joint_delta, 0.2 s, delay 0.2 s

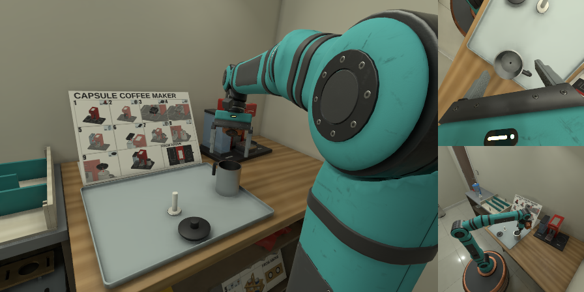R joints 34 -5 103 5 102 16, 463 -247 997, -22 26 -94, 76 65 0, 96. Camera 28 239 1250, 66 -67 -34, -68 -73 9

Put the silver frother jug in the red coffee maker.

R502499516497486491500
